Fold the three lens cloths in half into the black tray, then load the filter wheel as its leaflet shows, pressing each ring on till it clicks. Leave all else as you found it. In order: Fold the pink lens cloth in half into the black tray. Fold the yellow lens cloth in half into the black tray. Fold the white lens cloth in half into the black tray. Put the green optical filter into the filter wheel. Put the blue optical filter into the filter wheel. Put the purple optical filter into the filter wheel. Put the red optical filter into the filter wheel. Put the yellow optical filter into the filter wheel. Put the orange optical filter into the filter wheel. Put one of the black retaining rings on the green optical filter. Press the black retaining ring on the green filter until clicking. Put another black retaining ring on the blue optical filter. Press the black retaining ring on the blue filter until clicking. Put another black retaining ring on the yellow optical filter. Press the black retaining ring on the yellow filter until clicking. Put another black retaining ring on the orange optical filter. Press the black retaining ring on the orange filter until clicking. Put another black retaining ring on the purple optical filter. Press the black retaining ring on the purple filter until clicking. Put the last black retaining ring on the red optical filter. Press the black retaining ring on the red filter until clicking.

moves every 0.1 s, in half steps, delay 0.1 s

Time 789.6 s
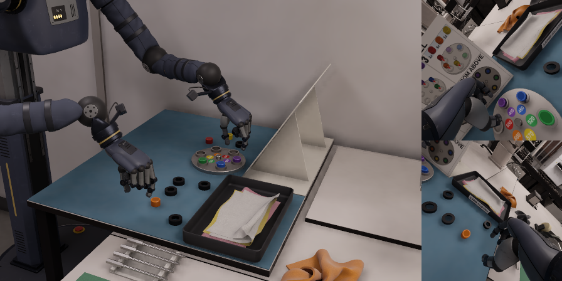C524 R460653503500600500594500465027t515518624i515576626m506544574r490541566l478539560e358605495 L523654575505600507422500562027t515482624i515424625m507457574r490460566l479460559e456612653

L474508520495500503500e464524514
L464510535495500503500e446534519
L458512551495498503500e431538527
L456512571495494503500e420538534
L459512586496492502500e412536537
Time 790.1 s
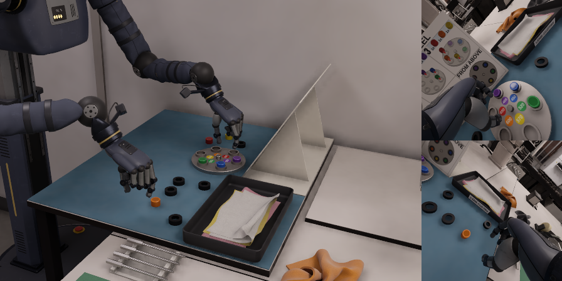C524 R460653503500600500594500465027t515518624i515576626m506544574r490541566l478539560e358604495 L513657586502600501421501561027t515482624i515424625m507457574r490460566l479460559e440620660

L460510598500492500500e410528536
L464508599503490500500e417520534
L469504590506490500500e430512529
L476504572506494500500e446508522
L484502545504496498500e465504512
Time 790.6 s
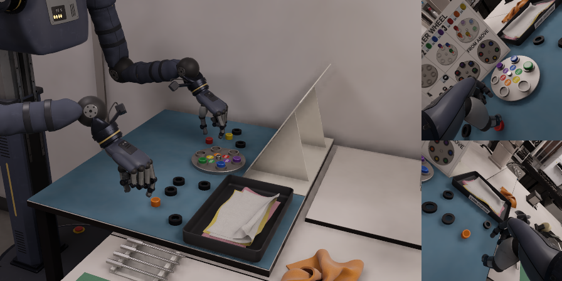C524 R460653503500600500594500465027t515518624i515576626m506544574r490541566l478539560e358604495 L505659609503600503416501555027t515482624i515424625m507457574r490460566l479460559e420625668

L493502520503498500500
L499500504
hold
hold
L500504500
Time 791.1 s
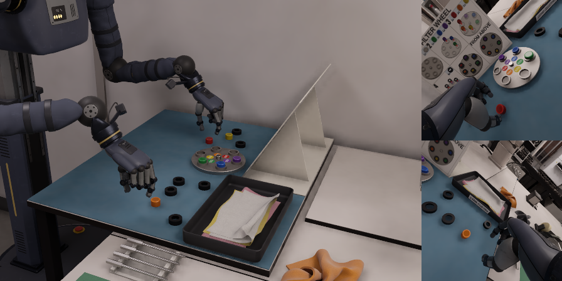C524 R460653503500600500594500465027t515518624i515576626m506544574r490541566l478539560e358605495 L504659613503600504416500554027t515482624i515424625m507457574r490460566l479460559e418626669

L499510502
L499520504
L499526504
L499528502
L499528502
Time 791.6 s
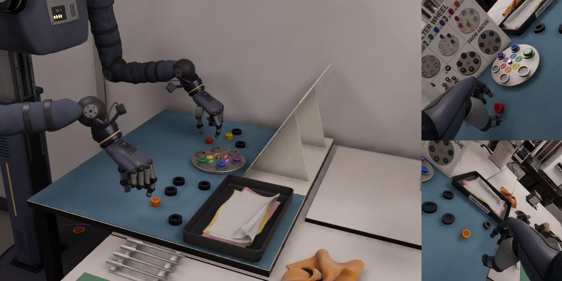C524 R460653503500600500594500465027t515518624i515576626m506544574r490541566l478539560e358605495 L503664614503600505416500554027t515482624i515424625m507457574r490460566l479460559e417626670

L500522500
L500514500
L500506500
hold
hold
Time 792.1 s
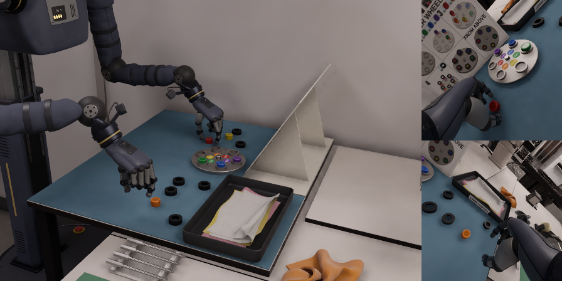C524 R460653503500600500594500465027t515518624i515576626m506544574r490541566l478539560e358605495 L504667614503600504416500554027t515482624i515424625m507457574r490460566l479460559e416626670

L500500500
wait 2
Lt500495500i500504500
hold
Lt500495500i500504500
Lt500496500i500504500
Lt500496500
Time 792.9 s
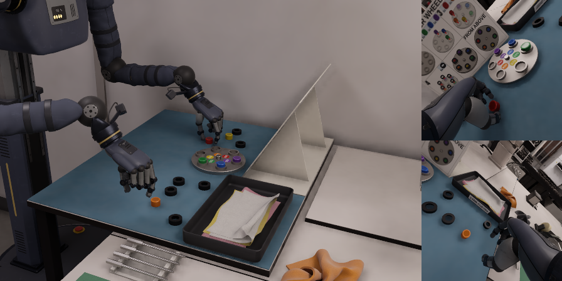C524 R460653503500600500594500465027t515518624i515576626m506544574r490541566l478539560e358605495 L504668614503600504416500554019t515476624i515429625m507457574r490460566l479460559e416626670

Lt500496500i500504500
Lt500496500i500504500
Lt500496500i500504500
Lt500495500i500504500
Li500504500
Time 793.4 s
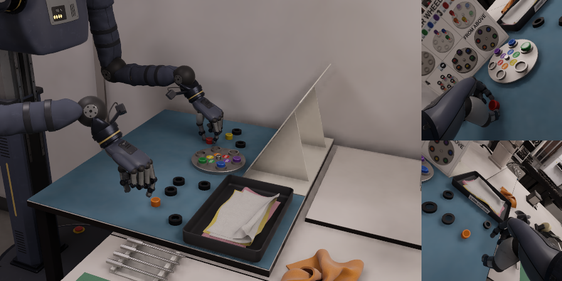C524 R460653503500600500594500465027t515518624i515576626m506544574r490541566l478539560e358605495 L504667614503600504416500554011t515471625i515434625m507457574r490460566l479460559e416626670

Lt500498499i500502499
Lt501494498i501506498m500500498r500500498l500500498
Lt501490497i501509497m500500497r500500497
Li501508498m500500497l500500497
Li501508498m500500497r500500497
Lm500500497r500500497l501500498
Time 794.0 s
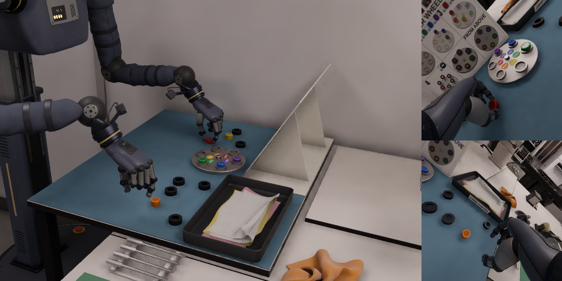C524 R460653503500600500594500465027t515518624i515576626m506544574r490541566l478539560e358605495 L504668614503600504416500554009t515470624i515435625m507456571r490460562l479460556e416626670

Lm500500497l501499498
Lm500500497r500500497l500499498
hold
Lm500500497r499499497l500500498
hold
Lm500500497l500499498
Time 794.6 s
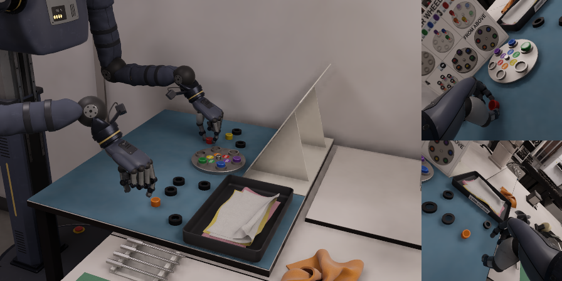C524 R460653503500600500594500465027t515518624i515576626m506544574r490541566l478539560e358605495 L504668614503600504416500554009t515470624i515435625m507456566r490459558l479459553e416626670

hold
Lm500499498r500499499
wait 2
L500492500r500499499l500500499
L500486500
L501480498
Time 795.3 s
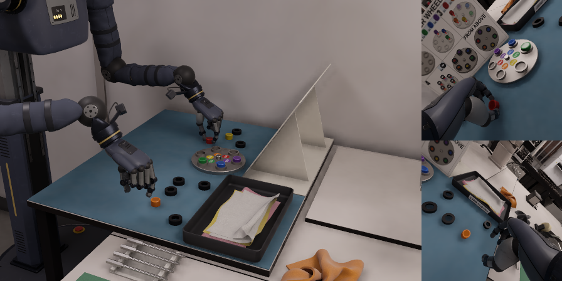C524 R460653503500600500594500465027t515518624i515576626m506544574r490541566l478539560e358605495 L504667614503600504416500554010t515470624i515435625m507455563r490458556l478458551e417626670

L503478497
L504478495
L505480494
L510478485e523496499
L517478475e537494500
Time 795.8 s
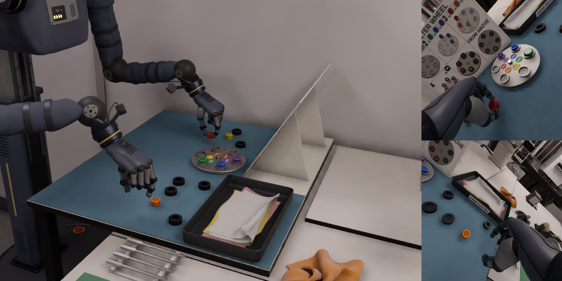C524 R460653503500600500594500465027t515518624i515576626m506544574r490541566l478539560e358604495 L505661612503600504416500554010t515470624i515435625m507455563r490457556l478458551e420625669

L525480466e543494487
L530482457
L532486451e543494466
L532492451e552488477
L532496454e551486478
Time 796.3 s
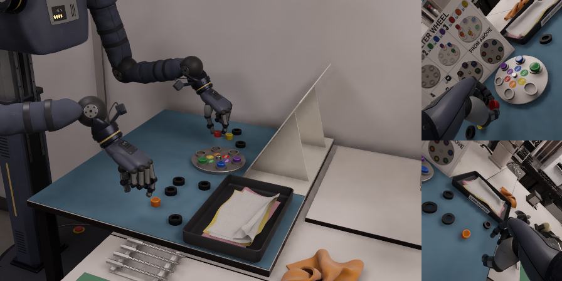C524 R460654503500600500594500465027t515518624i515576626m506544574r490541566l478539560e358605495 L512657602503600505416500554010t515470624i515435625m507455563r490457556l478458551e432623663

L534500455e548484478
L530502457e546484481
L527502463e537486479
L521502470e527488481
L515502476e523490489
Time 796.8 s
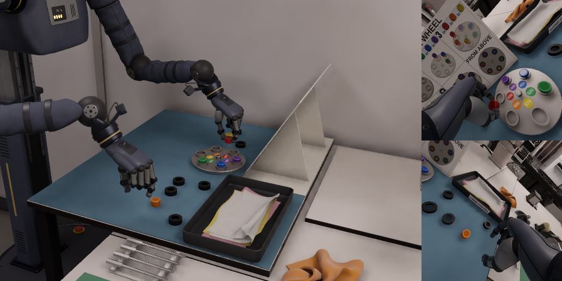C524 R460654503500600500594500465027t515518624i515576626m506544574r490541566l478539560e358604495 L520657591503600505416500554010t515470624i515435625m507455563r490457556l478458551e443619657

L510506485e518492497
L508510491e513494501
L505512494e508496499
L502512494
L500508497
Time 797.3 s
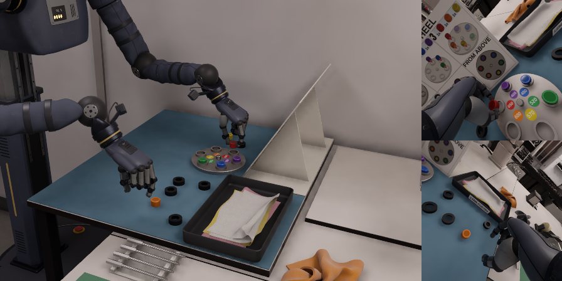C524 R460653503500600500594500465027t515518624i515576626m506544574r490541566l478539560e358605495 L522659587503600505416500554010t515470624i515435625m507455563r490457556l478458551e446618657

hold
hold
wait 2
L500504500
L502508501
L502510501
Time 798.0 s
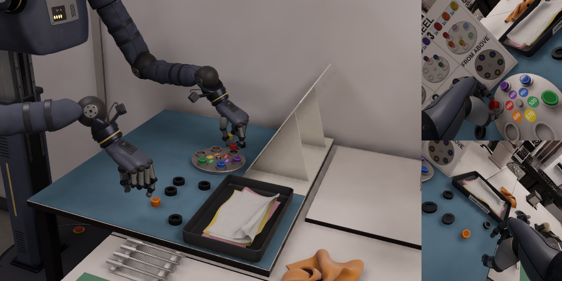C524 R460653503500600500594500465027t515518624i515576626m506544574r490541566l478539560e358605495 L522661587503600504416500554010t515470624i515435625m507455563r490457556l478458551e446618657

L500510500
L499510502
L499508502
L500506500
L500504500
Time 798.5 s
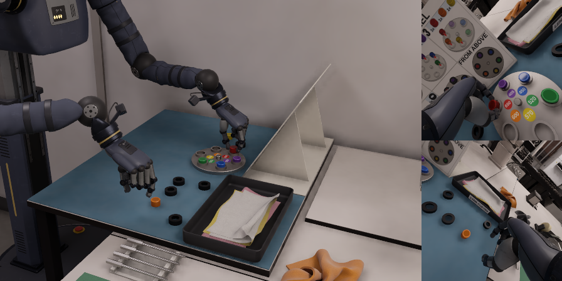C524 R460653503500600500594500465027t515518624i515576626m506544574r490541566l478539560e358605495 L522663587503600504416500554010t515470624i515435625m507455563r490457556l478458551e446618656

L500504500
L500504500
hold
hold
Lt499493498
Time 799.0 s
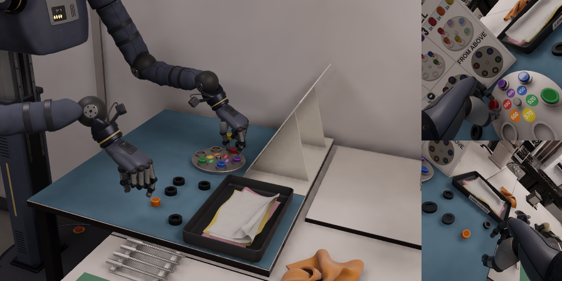C524 R460653503500600500594500465027t515518624i515576626m506544574r490541566l478539560e358605495 L522664587503600504416500554010t515470624i515435625m507455563r490457556l478458551e445618656

Lt500497499i501503499
Lt500501500i500499500
Lt501502500i500498500
Lt501503500i500497500
Lt501504500i500496500
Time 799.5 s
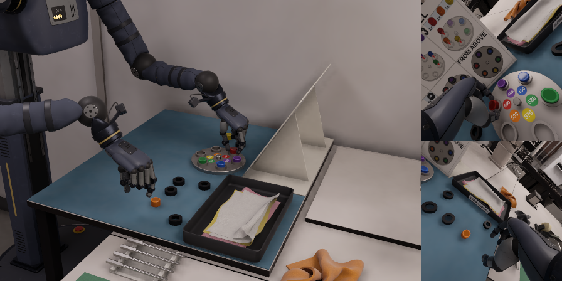C524 R460653503500600500594500465027t515518624i515576626m506544574r490541566l478539560e358605495 L522664587503600504416500554014t515473624i515432625m507455563r490457556l478458551e445618656

Lt500509500i500492500m500501504r500500503l500501503
Lm500502507r500501504
Lt500506500m499502507r500502507l501502506
Lm499500506
Lm500499505r500500504l500500503
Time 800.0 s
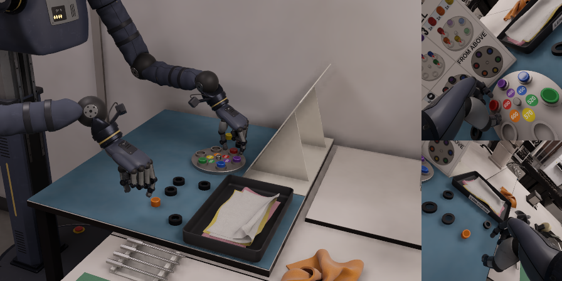C524 R460653503500600500594500465027t515518624i515576626m506544574r490541566l478539560e358605495 L522664587503600504416500554026t515482624i515425625m506457572r490459563l479461557e445618656

Lm500499503r500500502l500500502
Lr500500502
Lm500500501
Lr500500501l501500501
L500490500
L499480502
L500468506
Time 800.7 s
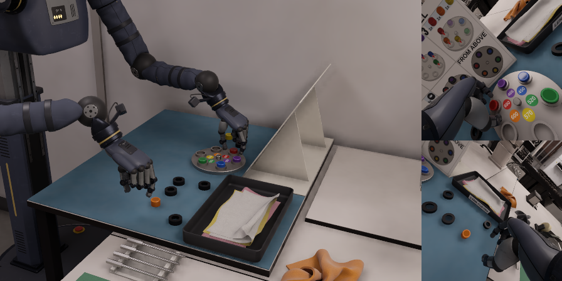C524 R460653503500600500594500465027t515518624i515576626m506544574r490541566l478539560e358605495 L522662587503600504416500554026t515482624i515425625m506457574r490459566l479461559e446618657

L501464508500498500500
L502470515
L503480521500498500500
L503490518500498500500
hold
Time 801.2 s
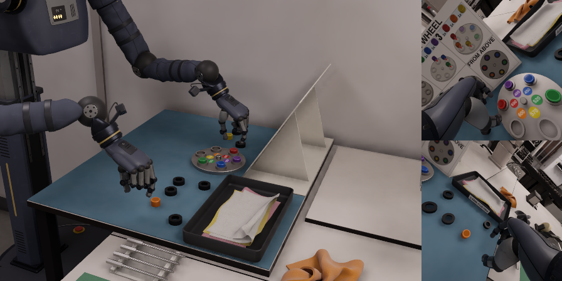C524 R460653503500600500594500465027t515518624i515576626m506544574r490541566l478539560e358605495 L523655591503600504415500553026t515482624i515425625m506457574r490459566l479461559e446618660

hold
hold
L500500500
L499500510499498502500
L499502531499496502500e478510507
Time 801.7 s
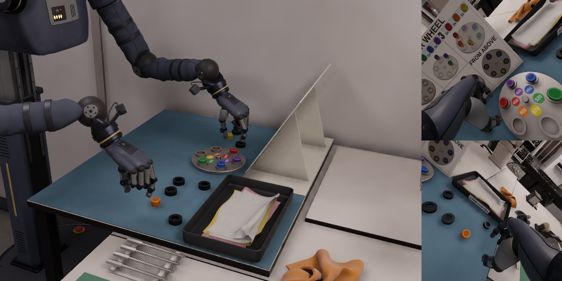C524 R460653503500600500594500465027t515518624i515576626m506544574r490541566l478539560e358605495 L523655592503600504414500552026t515482624i515425625m506457574r490459566l479461559e446618660

L498506557497494500500e457518510
L495508581497492500500e443524514
L492512600500488500500e439524518
L491514604503488500500e440520519
L490512593503490500500e450514515
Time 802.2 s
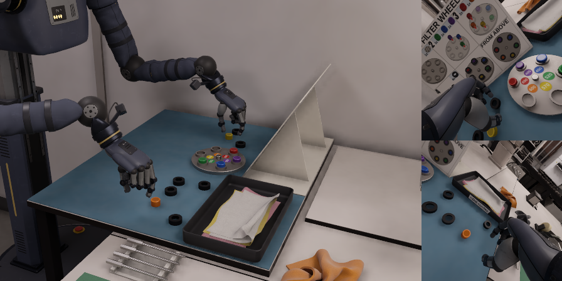C524 R460653503500600500594500465027t515518624i515576626m506544574r490541566l478539560e358605495 L521658613502600503410501545026t515482624i515425625m506457574r490459566l479461559e432623664

L491508564503492500500e465508509
L495504530e483504504
hold
L500500500
hold
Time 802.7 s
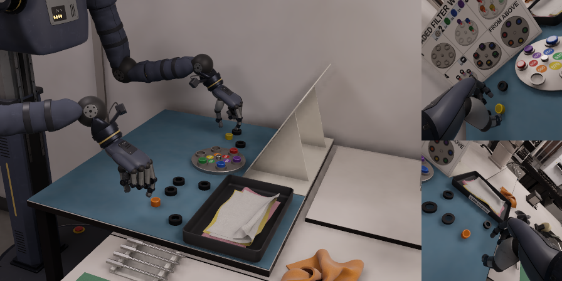C524 R460654503500600500594500465027t515518624i515576626m506544574r490541566l478539560e358605495 L520659622502600504409500541026t515482624i515425625m506457574r490459566l479461559e427624665

hold
L502502501
L500508503
L500516503
L499524504
L499528504
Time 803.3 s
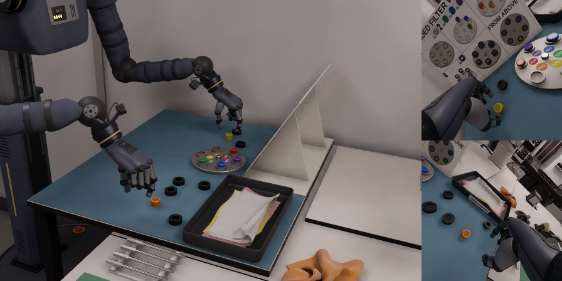C524 R460653503500600500594500465027t515518624i515576626m506544574r490541566l478539560e358605495 L520662623502600505409500541026t515482624i515425625m506457574r490459566l479461559e427625666

L499528502
L500524500
L500518500e502498510
L500510500e504496511
Le502498507
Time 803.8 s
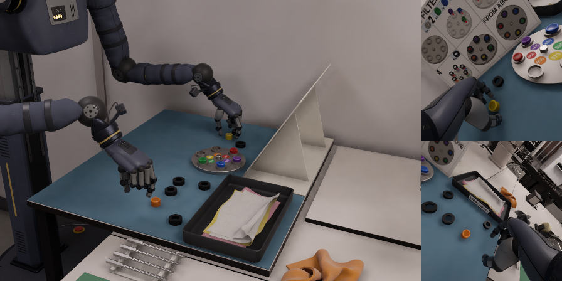C524 R460653503500600500594500465027t515518624i515576626m506544574r490541566l478539560e358604495 L520668623502600505409500541026t515482624i515425625m506457574r490459566l479461559e427624667

hold
hold
Lt500499500
Lt500495500i500504500
L499500502
Lt500496500
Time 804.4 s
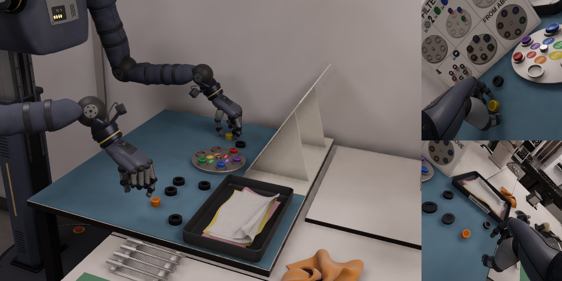C524 R460653503500600500594500465027t515518624i515576626m506544574r490541566l478539560e358605495 L520668623502600505409500541020t515478624i515428625m506457574r490459566l479461559e427624667

Lt500497500i500503500
Lt500497500
Lt500497500i500503500
Lt500496500i500503500
hold
Lt500496500i500503500
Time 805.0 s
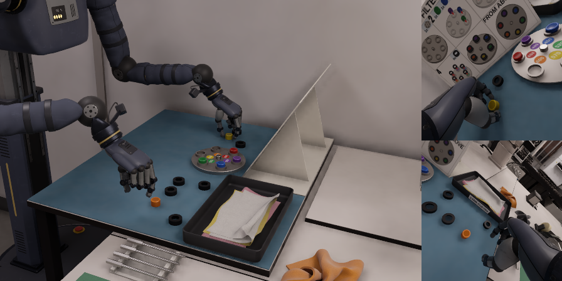C524 R460653503500600500594500465027t515518624i515576626m506544574r490541566l478539560e358605495 L520668623502600505409500541013t516473624i515432625m506457574r490459566l479461559e426624668

Lt499496500
Li499503500
Lt500501500i500501500
Lt500497499i500503499m500500499
Lt501495499i501505499m500500497r500500497l500500498
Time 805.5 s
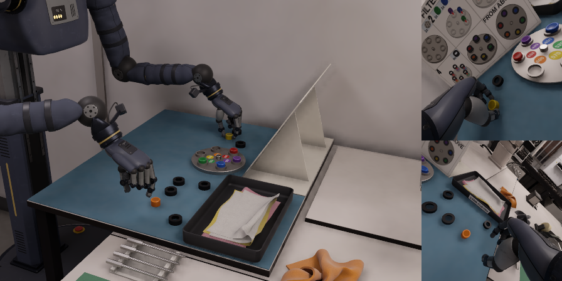C524 R460653503500600500594500465027t515518624i515576626m506544574r490541566l478539560e358605495 L520668623502600505409500541011t515471624i515433625m506457574r490459566l479461559e427624668

Lt500496499i500502500
Li500502500m500500497r500500497l500500497
Lt500496499i500503499m500500497r500500497
Li501504499m500500497l500499498
Lt501496499i501505499m500500497r500499498
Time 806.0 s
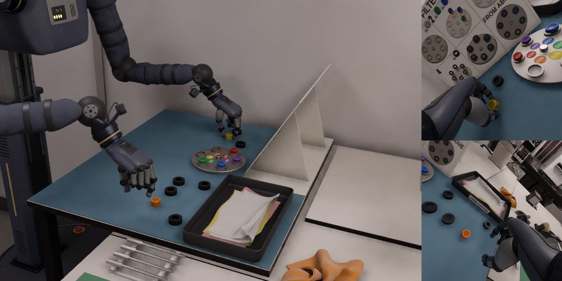C524 R460653503500600500594500465027t515518624i515576626m506544574r490541566l478539560e358605495 L520668623502600505409500541010t515470624i515434625m507456570r490459561l479461556e427624668

Lt501495499l500499499
Ll500500499
Lr500500499
Lm500499499
Li500505499l500500499
Lt500494499r499499499
